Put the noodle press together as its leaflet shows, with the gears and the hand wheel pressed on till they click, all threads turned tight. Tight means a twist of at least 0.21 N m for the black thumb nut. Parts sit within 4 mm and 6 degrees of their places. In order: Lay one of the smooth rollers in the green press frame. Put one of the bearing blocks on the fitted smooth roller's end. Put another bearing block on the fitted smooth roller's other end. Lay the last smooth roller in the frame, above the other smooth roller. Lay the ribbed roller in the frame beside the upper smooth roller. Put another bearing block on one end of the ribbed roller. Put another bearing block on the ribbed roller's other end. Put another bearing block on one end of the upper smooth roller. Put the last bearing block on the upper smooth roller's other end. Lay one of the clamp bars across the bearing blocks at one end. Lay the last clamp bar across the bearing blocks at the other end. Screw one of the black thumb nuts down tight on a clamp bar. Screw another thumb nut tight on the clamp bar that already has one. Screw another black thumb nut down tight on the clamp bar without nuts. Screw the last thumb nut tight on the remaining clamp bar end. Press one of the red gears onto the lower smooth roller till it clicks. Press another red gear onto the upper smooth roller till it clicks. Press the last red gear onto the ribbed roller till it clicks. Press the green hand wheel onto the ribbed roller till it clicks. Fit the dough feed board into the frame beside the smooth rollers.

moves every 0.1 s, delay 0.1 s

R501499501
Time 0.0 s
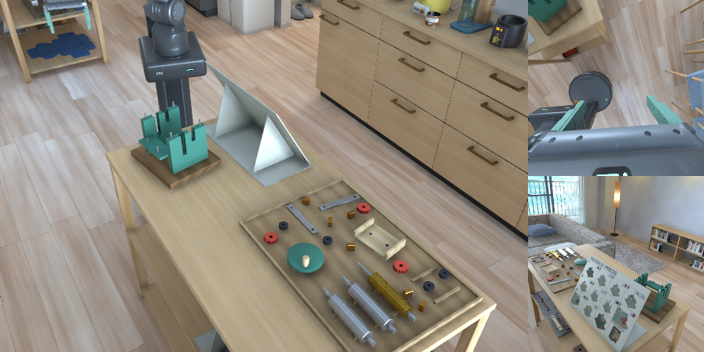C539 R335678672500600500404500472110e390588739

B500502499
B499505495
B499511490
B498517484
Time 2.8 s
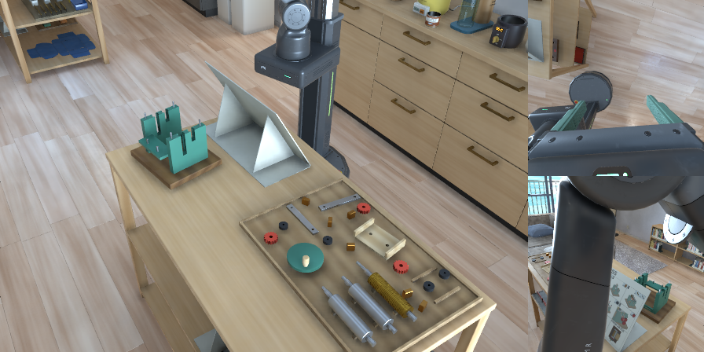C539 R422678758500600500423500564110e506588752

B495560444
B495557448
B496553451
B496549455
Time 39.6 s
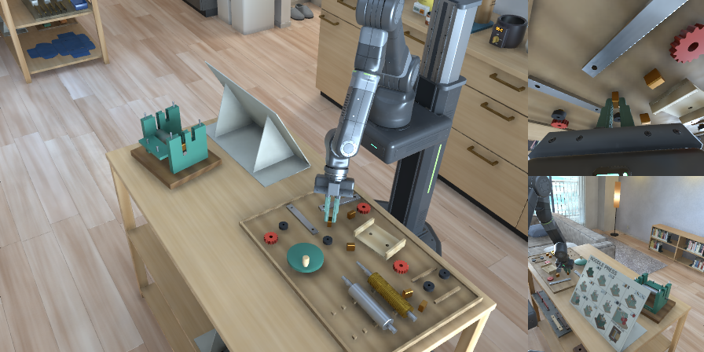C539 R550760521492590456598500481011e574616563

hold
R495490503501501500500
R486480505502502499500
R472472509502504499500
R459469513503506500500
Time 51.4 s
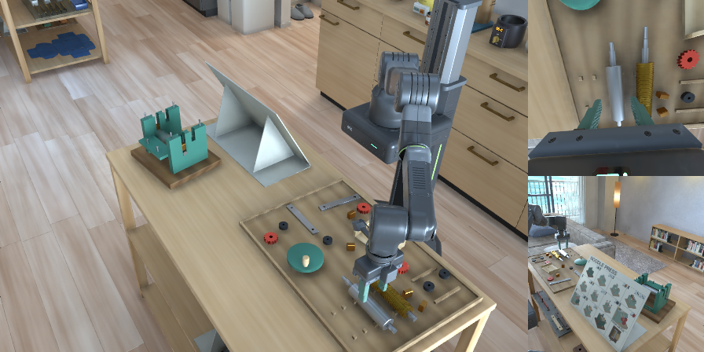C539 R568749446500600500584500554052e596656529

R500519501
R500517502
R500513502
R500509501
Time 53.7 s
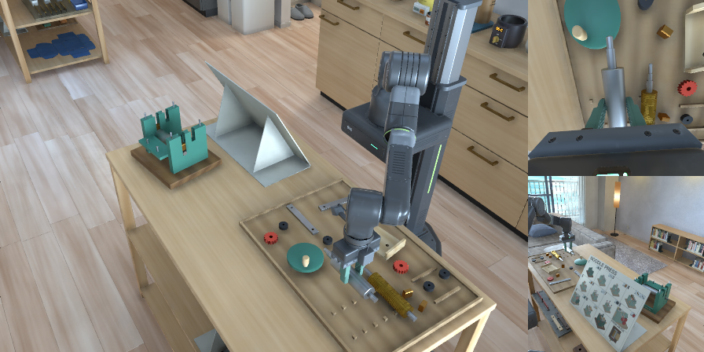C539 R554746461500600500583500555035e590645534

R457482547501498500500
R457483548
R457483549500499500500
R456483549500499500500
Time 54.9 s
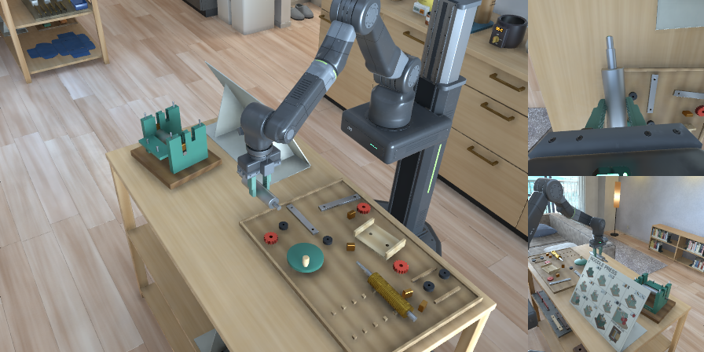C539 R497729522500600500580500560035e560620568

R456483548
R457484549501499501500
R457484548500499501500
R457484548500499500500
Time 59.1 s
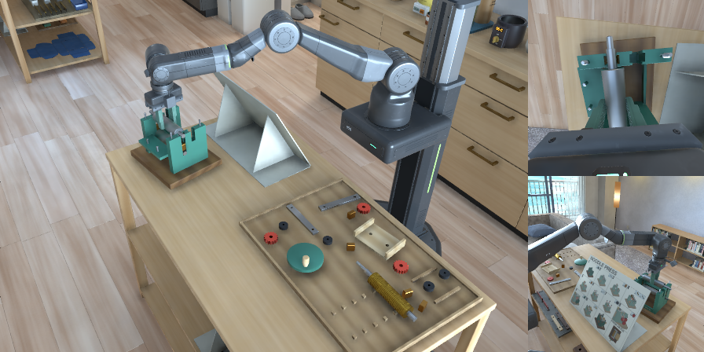C539 R423729601500600500574500567035e514650606

R502509500
R502505500
R502500500
hold
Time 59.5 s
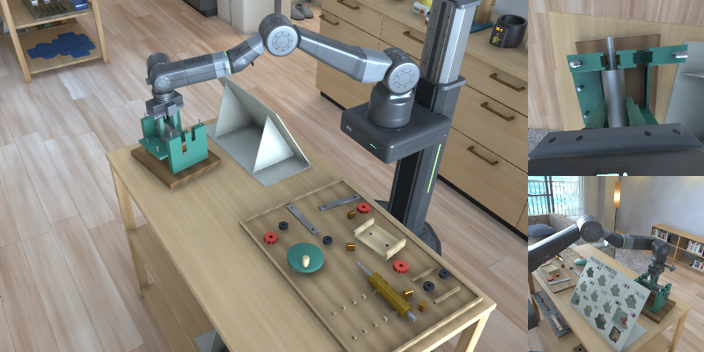C539 R423736601500600500574500567035e513652606

hold
R502499500500500500510
hold
R502498499
hold
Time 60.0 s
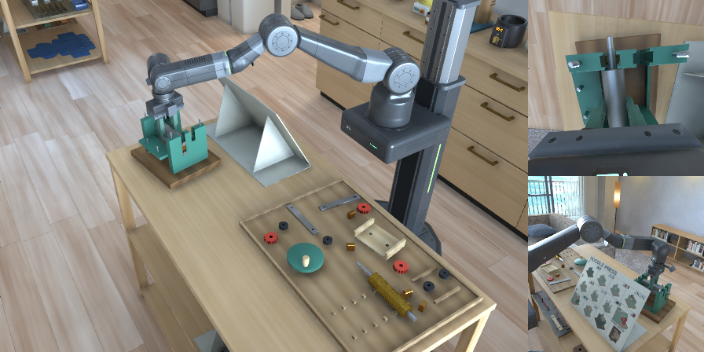C539 R423736601500600500574500567039e513653606

hold
hold
R502500500
hold
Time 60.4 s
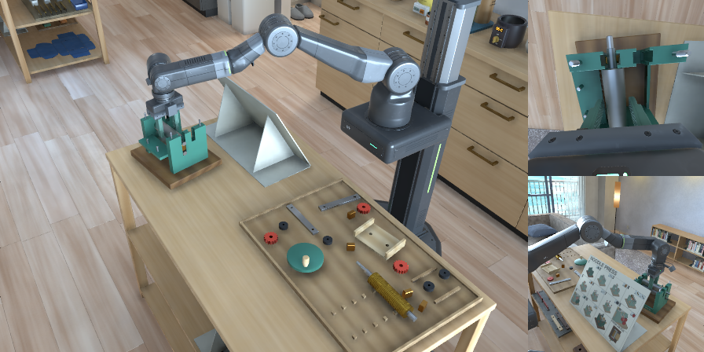C539 R423736601500600500574500567045e513653606

hold
hold
R501487500
R503474499
R509461494
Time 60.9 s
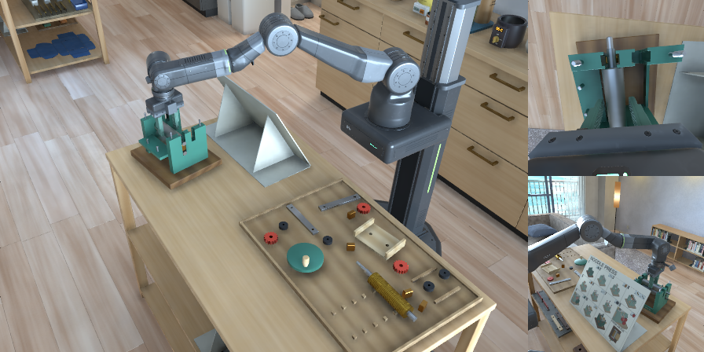C539 R423735601501600500574500567045e513652606

R517457487
R530467477
R541483469500501500497
R547498464500502500500
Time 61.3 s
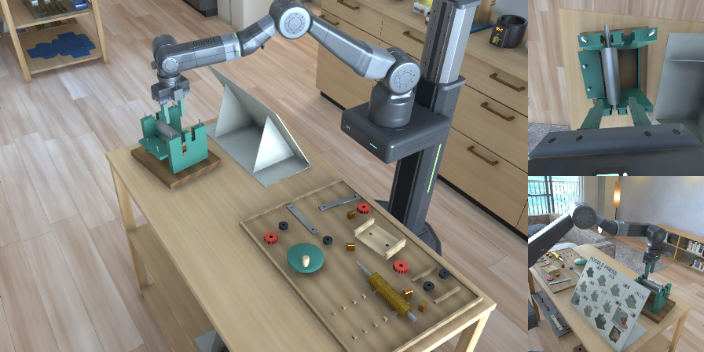C539 R430719595500600500574500567045e520638604

R549508463
R550514462500501500500
R549515461500501500500
R549514461500502500500
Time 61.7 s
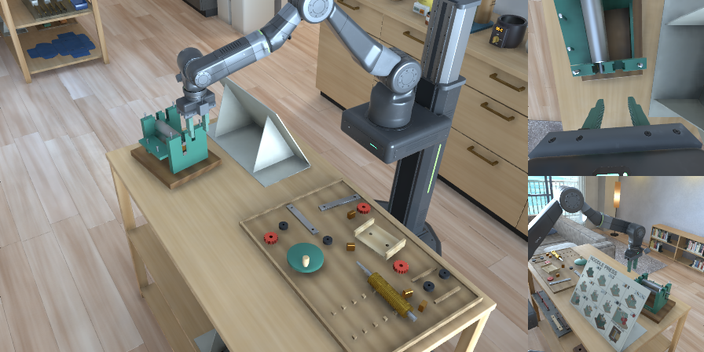C539 R454723577500600500576500565042e534624597

R549513461
R549512460
R548511459499501500500
R547510458499502500500
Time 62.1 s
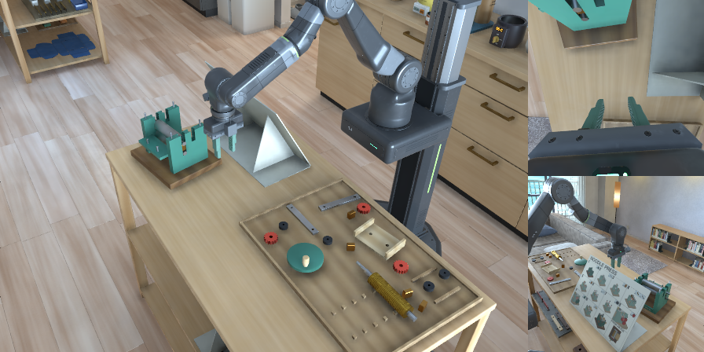C539 R475729560499600500577500564042e545617588

R547510458500502499500
R547509458
R547508458500501500500
R547508458499502500500
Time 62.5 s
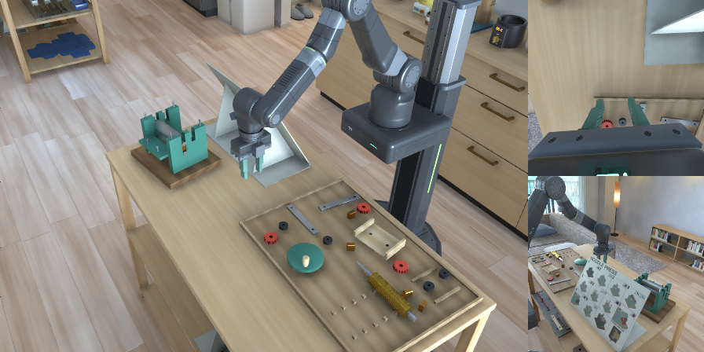C539 R495733541500600500579500562042e555615578

R546508457
R546507457500501500500
R546506457500501500500
R545505456499501500500
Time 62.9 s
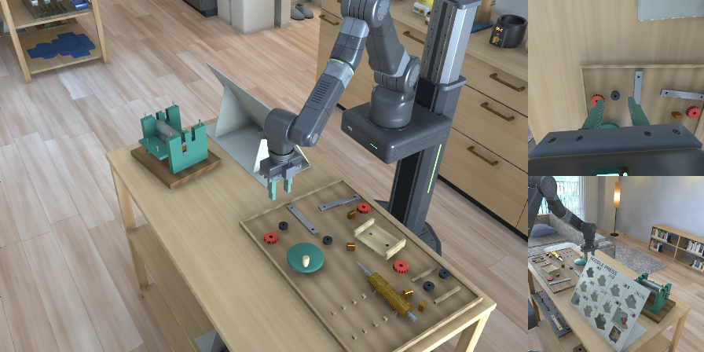C539 R516737522499600501580500560042e566615568

R545505456499501500500
R545505456500502499500
R545504456
R544504456499501500500
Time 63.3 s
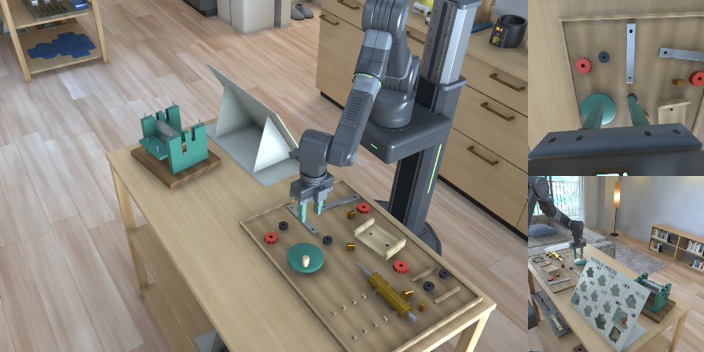C539 R535739502500600501581500558042e577619558

R544503456499501500500
R544503456499502500500
R544503456
R543502456
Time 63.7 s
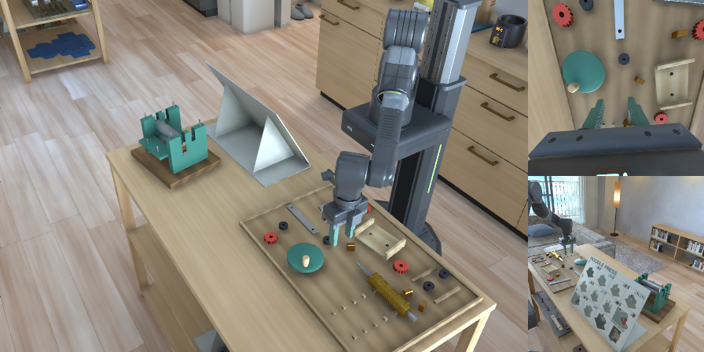C539 R555741482499600500583501556042e588625549

R542502457500501499500
R540503459500502499500
R537504462
R530504469499501500500
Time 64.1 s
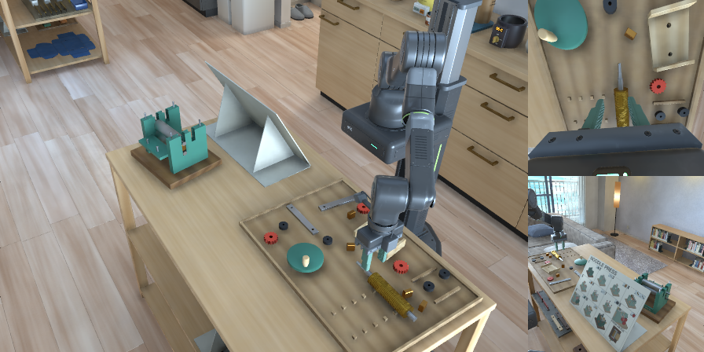C539 R573743463500600501584500555042e598635539

R522504478
R513505488
R506506495
R503503499
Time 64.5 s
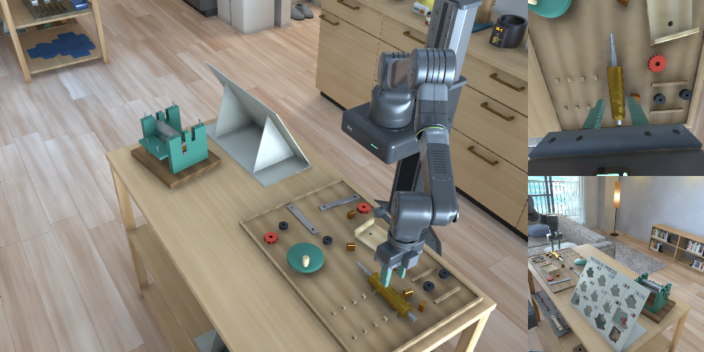C539 R581746455500600500584500554042e603643534

hold
hold
R500499501
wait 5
R499499502
hold
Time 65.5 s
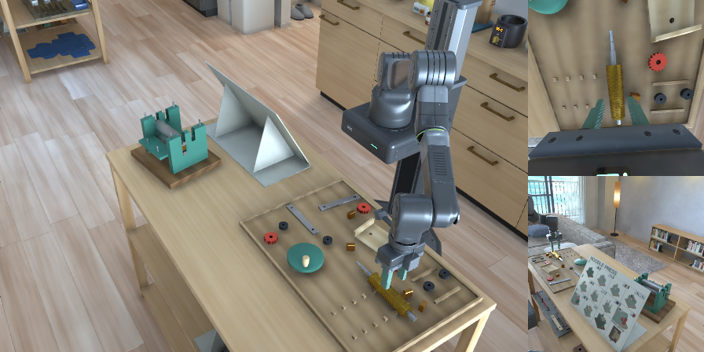C539 R582746454500600500584500554042e604644533

R499499502
hold
hold
R501507501
R502516501500501500500
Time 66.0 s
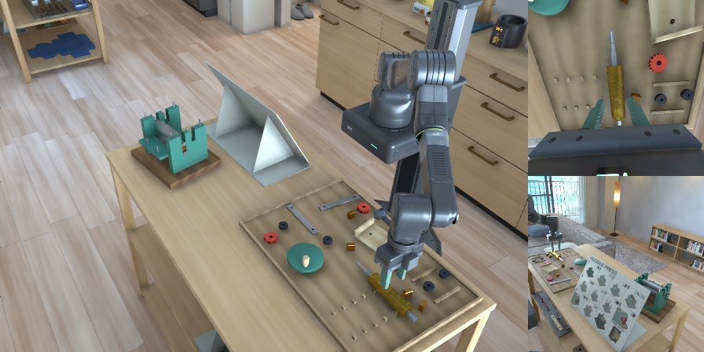C539 R581746455500600500584500554042e603644533

R502521502
R501520502
R500517501
R500512501
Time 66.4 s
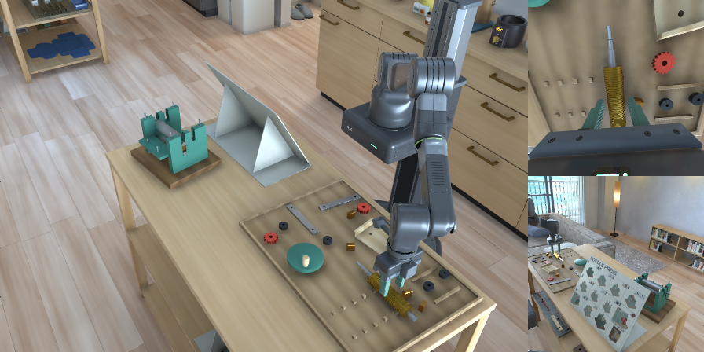C539 R582755455500600500585500553042e603648531

R500509501
R500507501
R500504501
hold
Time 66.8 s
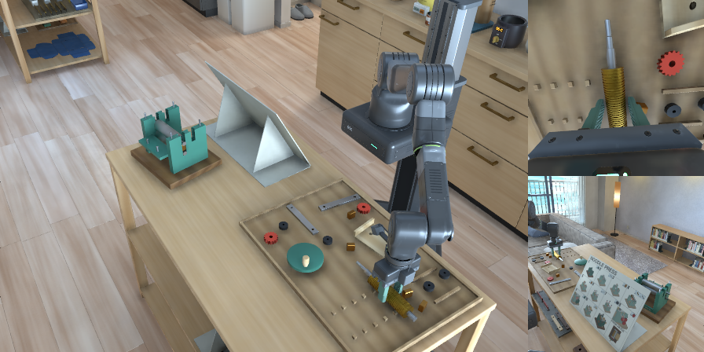C539 R582760455500600500585500553042e603651530

hold
R501498501499500500479
hold
R500499502500500500500
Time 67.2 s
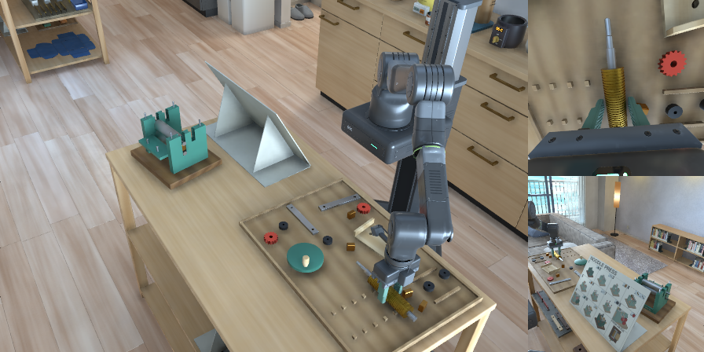C539 R582760455500600500585500553042e603651530

hold
R500499501
hold
hold
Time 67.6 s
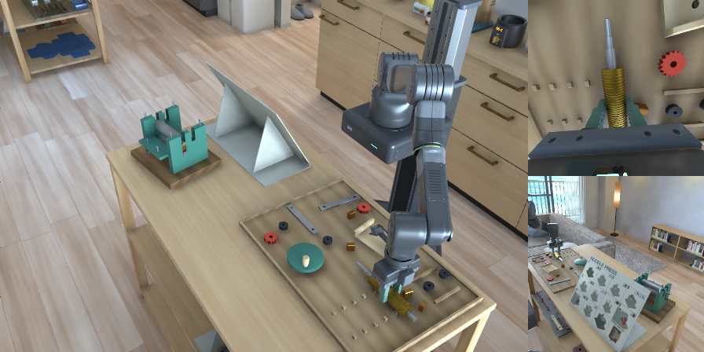C539 R582760455500600500585500553035e603651530

hold
R496489505
R490479511
R478470521
R466466532499499501500
R459467538
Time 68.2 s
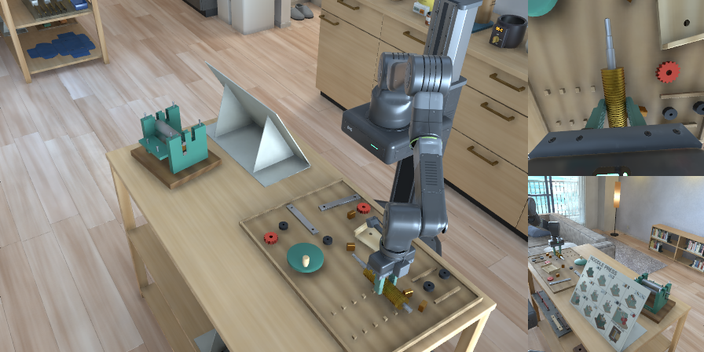C539 R577755459500600500585500553035e601644533

R458470540
R457472541500499501500
R456472542
R455472543499499501500
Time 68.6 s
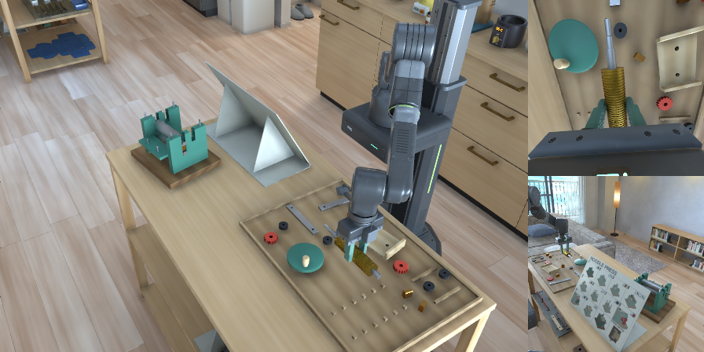C539 R558743476499600499584501555035e591629544

R455473544499499501500
R454474544499499502500
R454475544499499502500
R455476544499499502500
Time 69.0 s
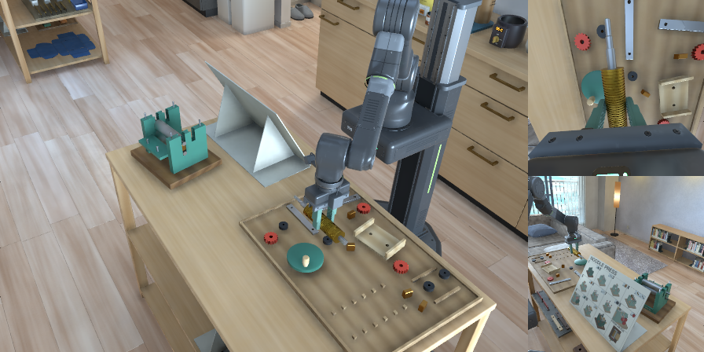C539 R538733495497600497583504556035e582618557

R455476545499499502500
R454477545499499503500
R453478545499498503500
R454479545498498503500
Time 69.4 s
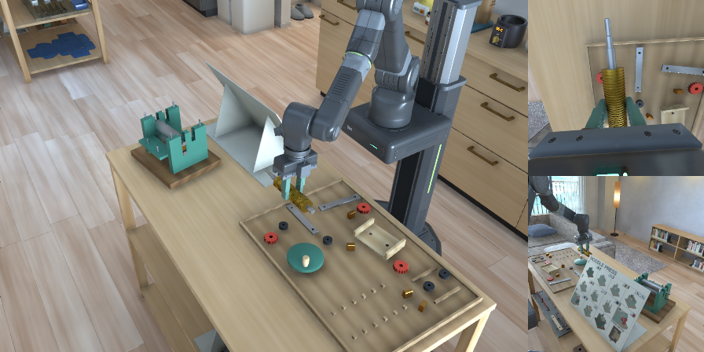C539 R518725514494600496582507557035e574611570

R454480546497499503500
R454481547497499504500
R454483547498499504500
R455484547497499505500
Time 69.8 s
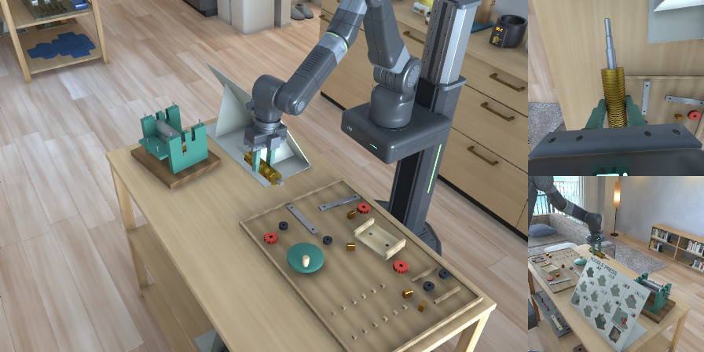C539 R498718533490599492580513559035e566606582

R454485547496499506500
R455487548496499506500
R454489548496498506500
R455491548496498506500
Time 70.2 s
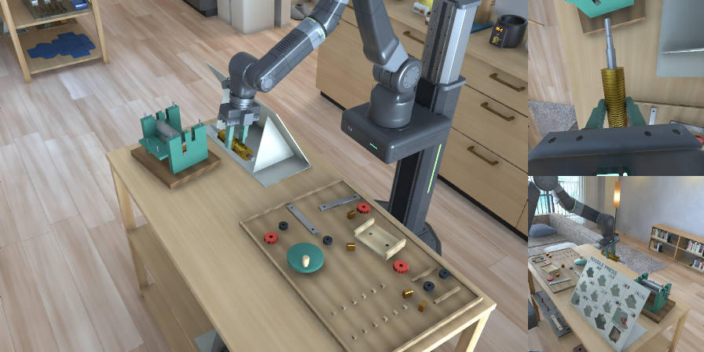C539 R478713554483598486577522559035e559605593

R455492549495499507500
R456495549494499508500
R457497549494498509500
R458500549493498509500
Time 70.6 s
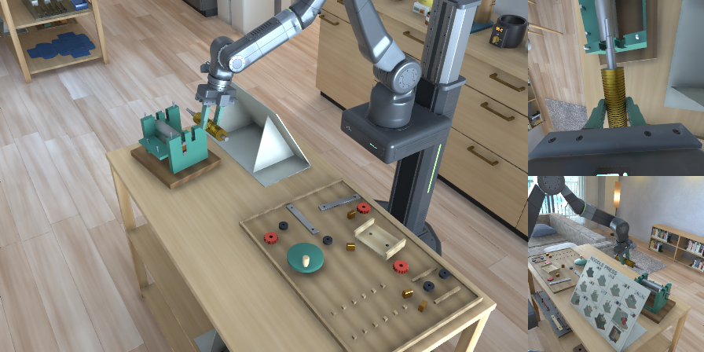C539 R460712572476595479574532559035e550607603

R459501549493499509500
R461503547493499509500
R465505543493499509500
R472507534494499507500
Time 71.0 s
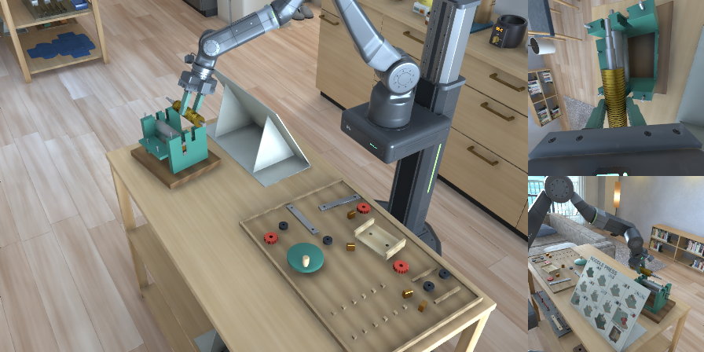C539 R441714593465588469567547557035e540612615

R480508524496499505500
R490507512
R498506504499500502500
R502502500
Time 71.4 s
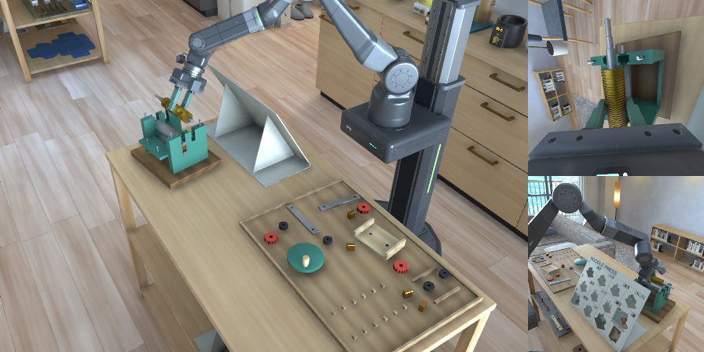C539 R429720607458583462562556555035e532619622

hold
hold
hold
hold
R502495498
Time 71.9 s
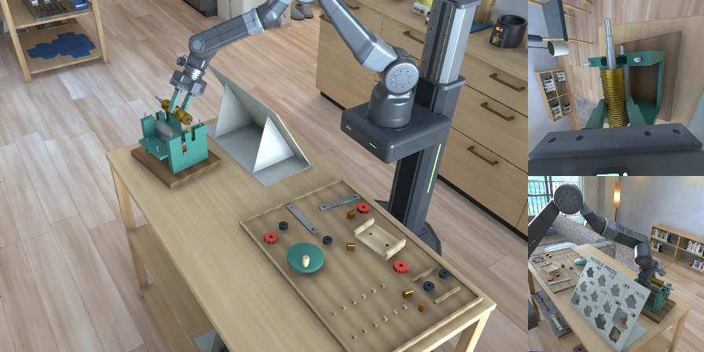C539 R429721607458582462561557555035e531619622

R503495498
hold
hold
hold
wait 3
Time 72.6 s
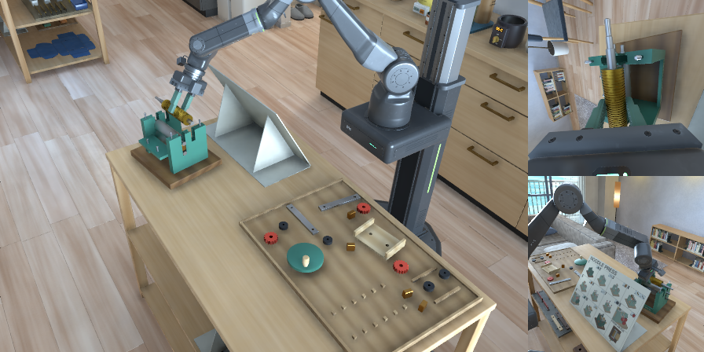C539 R430721606458582462561557555035e532619622

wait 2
R501501500
R501506500
R502509500
R502507500
R503509500
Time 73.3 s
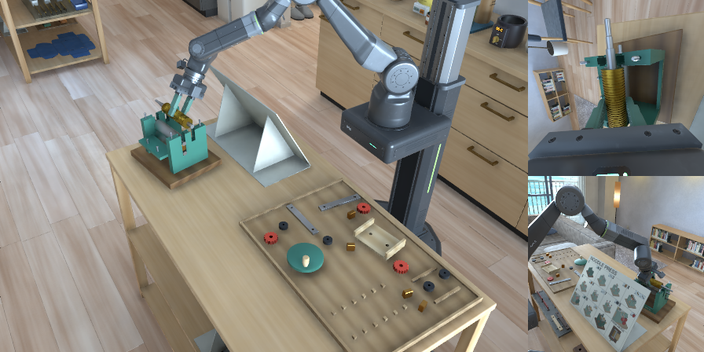C539 R429725606457582462561557554035e530621622

R502512500
R502513500
R502512500
R502509500
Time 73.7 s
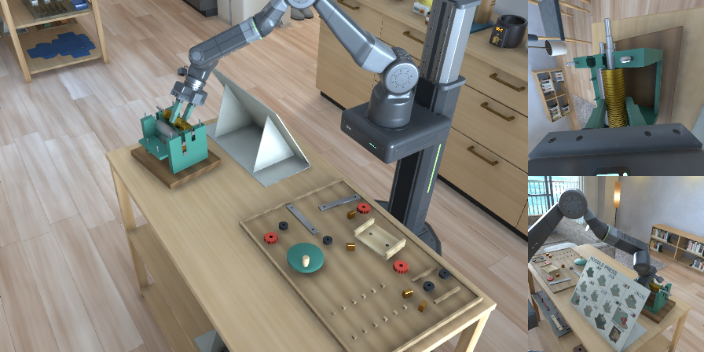C539 R429731606458582462561557555035e527624622

R502505500
R502500501
hold
hold
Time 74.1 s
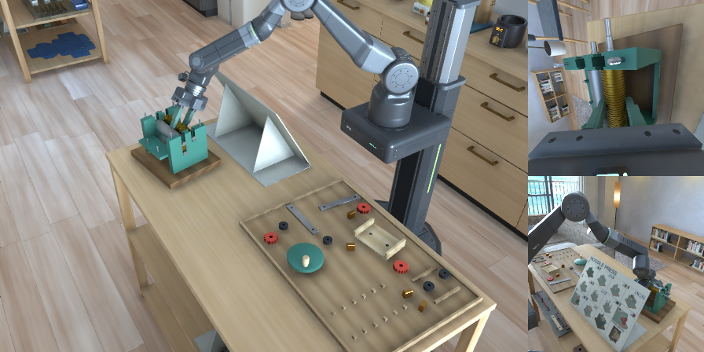C539 R430736606457582462561557554035e526626622

hold
R501499499500500500510
R501498499
hold
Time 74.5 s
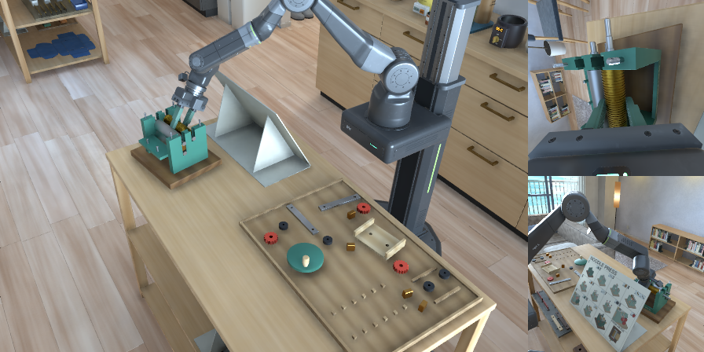C539 R430736606458582462561557555035e526626622

hold
hold
R502501499
hold
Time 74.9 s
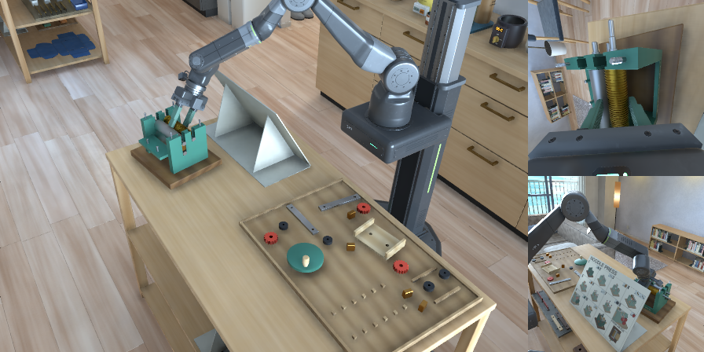C539 R429735606457582462561557554045e526626622

hold
hold
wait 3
R502500500
hold
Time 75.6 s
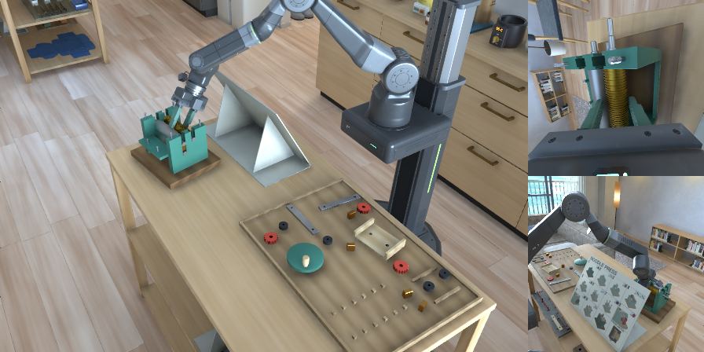C539 R430736606458582462561557554045e526626622

hold
hold
R505489504
R510477506
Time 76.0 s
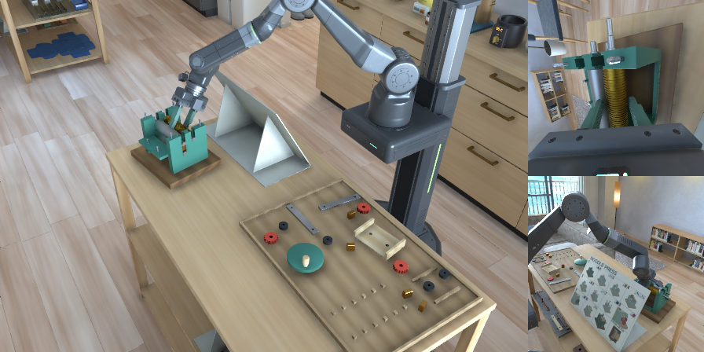C539 R430736606458582462561557554045e526626622

R511463503501500500500
R511456495502501499500
R519459481505502497500
R528466469509503496492
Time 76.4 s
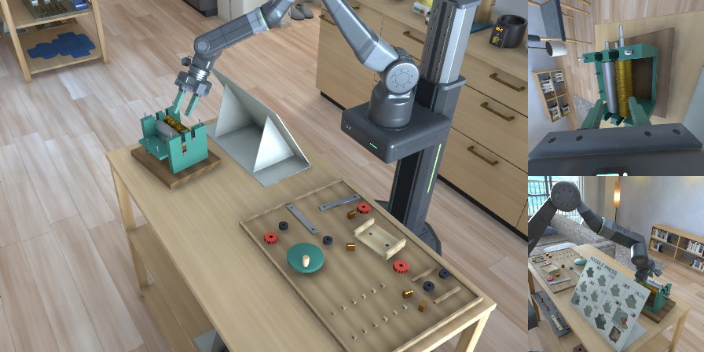C539 R434720606458583464563555555045e533617622

R534472461511504495500
R538476458512504494500
R542482457512504493500
R545487458511504494500
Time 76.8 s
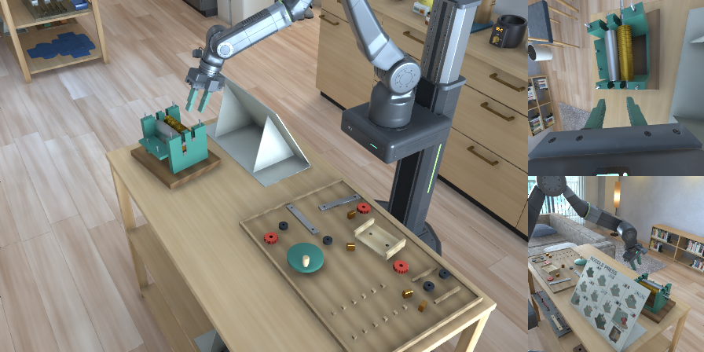C539 R450708589464591481570540559037e548607611

R549493460510504494500
R552498462508504495500
R553503464507503495500
R554507466507502495500
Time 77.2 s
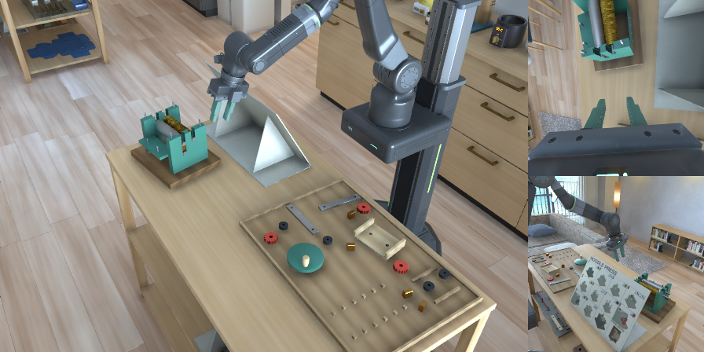C539 R471706572471595496576526560037e561601601

R555511468506502496500
R556513469505502496500
R556515472505502496500
R555517473504502497500
